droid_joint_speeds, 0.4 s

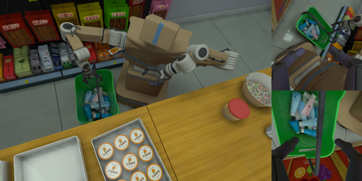R joints 141 76 -114 131 -84 16 29, 325 -380 487, -7 16 -98, -43 89 17, 79, tips 0 -48 146, 0 48 147. L joints 163 18 -93 89 -54 52 -95, 398 -8 821, 0 -57 -82, -34 -77 54, 52, tips 0 35 146, 0 -34 147. Torso joints 48. Camera 875 -59 1542, -47 0 -88, -22 97 12

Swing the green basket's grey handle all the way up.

[1.10, -0.18, -0.92, -0.23, 0.01, 0.39, -0.25, 0.37, 0.000, 0.000, 0.000, 0.000, 0.000, 0.000, 0.00, 0.00, 0.00, 0.00, 0.00, 0.00, 0.00, 0.59, 0.000, 0.000, 0.000, 0.000, 0.000, 0.000, 0.000]
